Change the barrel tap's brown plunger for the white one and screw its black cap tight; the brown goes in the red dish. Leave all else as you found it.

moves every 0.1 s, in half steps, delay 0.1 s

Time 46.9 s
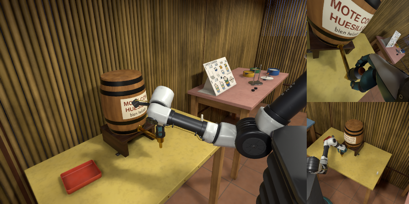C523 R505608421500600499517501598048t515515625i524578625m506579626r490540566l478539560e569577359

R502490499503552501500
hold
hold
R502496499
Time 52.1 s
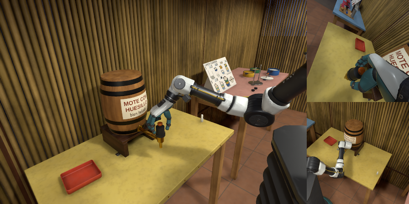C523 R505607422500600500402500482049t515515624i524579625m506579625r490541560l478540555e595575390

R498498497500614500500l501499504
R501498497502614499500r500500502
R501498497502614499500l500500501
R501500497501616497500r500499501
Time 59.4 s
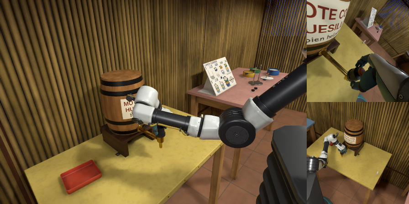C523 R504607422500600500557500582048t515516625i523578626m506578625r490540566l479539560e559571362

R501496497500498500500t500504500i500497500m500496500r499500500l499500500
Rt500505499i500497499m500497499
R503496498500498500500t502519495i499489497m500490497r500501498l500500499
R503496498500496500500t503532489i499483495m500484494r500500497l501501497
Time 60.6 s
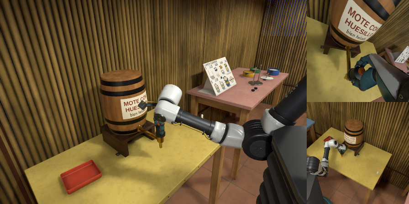C523 R505607421500600500468500595032t516524624i524570625m506570625r490540559l478540553e577581360

R500494500501384502500t500520494i498489497m500492497r500501498l500501498
R501494497499384503500t500518495i499491498m500493498r500501499
R501492497498384501500
R501492497498386501500t500522494i499489497m500492497r500502499
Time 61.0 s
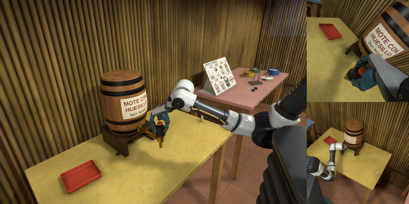C523 R505607422500600500410500543032t516523624i524570625m506570625r490541557l478542551e592582373

R501492497498384501500t500524493i498487497m500490496
R501492497498384501500t501527492i498486497m500489496
R501492497498386501500t501528491m500488496
R501492497498386501500i499485496
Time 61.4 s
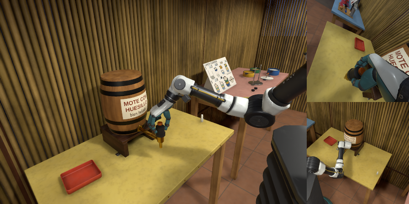C523 R505607422501600501406501465032t515523624i524571625m506570625r490543556l478542551e594574391

R501492497498384501500
R501490497498390501500t501526492i498486496
R501490497497428499500
Rt501524493i498487497m500489497
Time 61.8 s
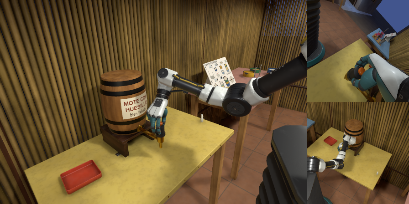C523 R504607422500600500455500410032t515523624i524570625m506570625r490543556l478542551e576564396

R502490496500494500500t501523493i499488497m500490497
hold
Rt500522494
R501492497t500511498i499494499m500495499
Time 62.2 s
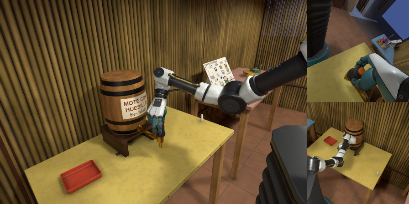C523 R504607422500600499461499408032t515523624i524570625m506570625r490543556l478542551e572561396

R501496497502502499500t501500500i499500500m500499500
R501498497502526499500t500498500i500502500m500502500
R502498499502568499500t500496500i500504500m500504500
R503498498500600500500t500493500i500508500m500508500r500499502l500499501
R504498495498612501500t500494500i500508500m500507500r500497503l501497503
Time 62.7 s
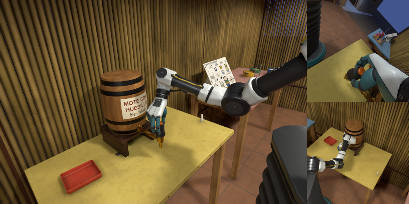C523 R504607422501600501443501418038t515520624i524573626m506573626r490543556l478542551e578564396

R501498494499612503500t500497500i500503500m500504500r500499505l501498505
R500498496501614502500r500499503
R500498496500614500500m500499500r500500502l500500502
R500498496500614500500r500500502l500500502
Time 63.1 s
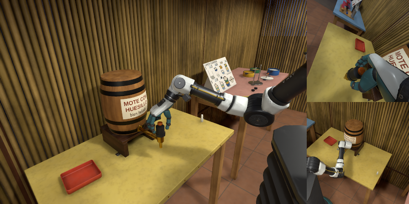C523 R505606422500600500402500482049t515515624i524579626m506579626r490541561l479539555e595575390

R500498496500614500500r500500502
R501500497502616499500r500500502
R501500497502614499500r500500502l500500502
R501500497503618498500
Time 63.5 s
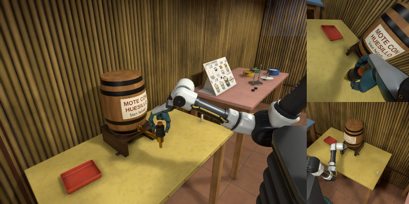C523 R505606422500600499418500557049t515515624i524579626m506578626r490541563l478539557e592582373

R501498497502618496500r500500502
R500498496501620497500l501500501
R500498496501620497500
R500498496501620497500r500499501
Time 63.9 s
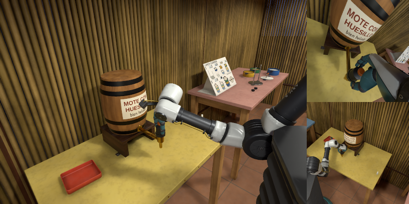C523 R505606422499600499487501599049t515515624i524579626m506578626r490541565l478539559e576581360

R501498497501612497500
R501496497501574497500
R502496496501532497500
hold
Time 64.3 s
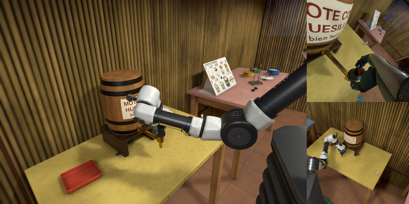C523 R504607422499600500555500583049t515515624i524579626m506578626r490540566l479539559e560571362

hold
hold
hold
R501496497500498500500t500506500i500494500m500494500
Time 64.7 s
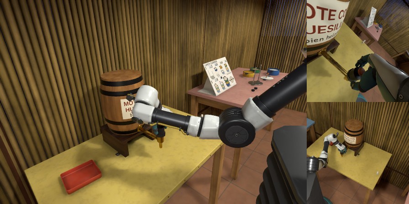C523 R505607422500600500558500582049t515515624i524579626m506578626r490540566l479539559e559570362

R501496497t500511500i500489500
R501496497500498500500t500506500i500494500m500494500
R501496497500498500500t500504500i500495500m500494500
R502496499500498500500t501508498i499495498m500495498r500500499
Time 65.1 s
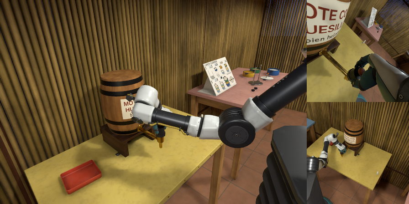C523 R504607422500600500557500582036t515521625i524571626m506572626r490540566l479539559e559571362

R502498499500496500500t502523494i498488497m500490496r500500497l500500498
R501496497500482500500t503535488i498483495m499485494l500500497
R501496497500464500500r500500497
R502496496500434500500t503534487i498482495m500484494r500500497l501500497
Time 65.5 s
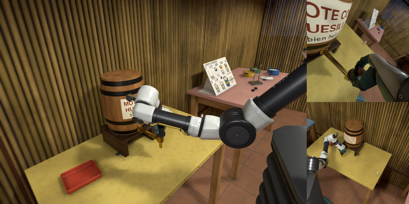C523 R504607422500600499552500585032t515523624i523569625m506570625r491540564l479539558e560571361

R503494498501406502500t503532488i498483495
R503494498501390502500t502529490i498484496m500486495r500500497l501501498
R502494499501386502500t502526492i498486496m499487496r500500497l500500498
R502494499500386500500t501523493i498488497m499489496l500500498
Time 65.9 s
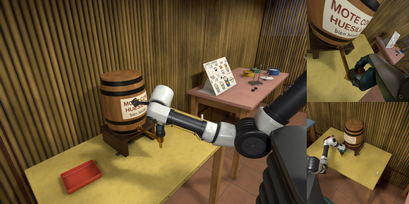C523 R504607421500600499497501600031t516523624i524569625m507570625r491540561l479539555e573580359

R502494499501386502500t500520494i499489497m500490497r499501498l500500498
R502494499501386502500t499518496i499490498m500491498
R502494499501386502500t499517496i499491498m500492498r499501499l500501499
R502494499498386501500r500501499
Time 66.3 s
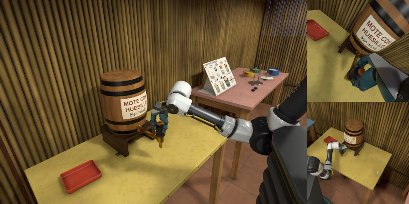C523 R504606422501600500426500567032t516523624i524569625m506570625r490540558l479540552e589583369

R502494499498392501500l500501499
R502492499498416501500r500501499l500501499
R502492499498440501500t499519495i499490498m500491497r500501499
R502492499498454501500t499520495r500501499
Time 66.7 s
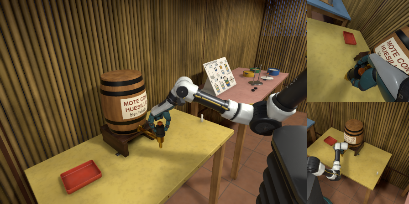C523 R504606422500600501400500502032t516523624i524570625m506570626r490541557l478541551e596577386

R502492499498458501500r500502499l500501500
R502492499500458500500t499519495
R501496497499458498500
R499498498499460498500t501518496
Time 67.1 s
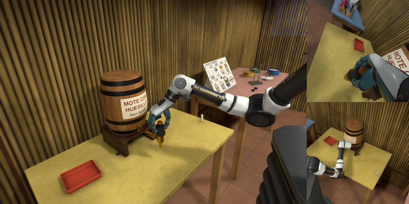C523 R505606422500600500404500471032t514523624i525569626m506571626r490543556l478542551e595573392

R499496498500460500500
R502496499500460500500t502515497i498493498m500492497
R502494499500462500500
R501496497500474500500t502517496i498492498
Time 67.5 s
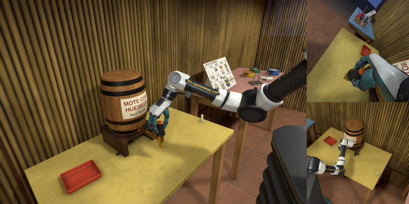C523 R504606422500600500417500445032t513522624i524569626m506571626r490543556l478542551e589570395

R501496497t502519495i499491498m500491497
Rt502522495i499490498m499490497
Rt503522494i499489497
Rt503522494m499489496
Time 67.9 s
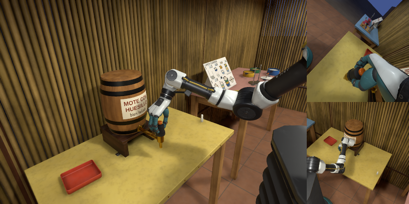C523 R504606422500600500424500435032t514523624i524569625m506570625r490543556l478542551e586568396

hold
Rt502521494m500490496
R502496496
hold
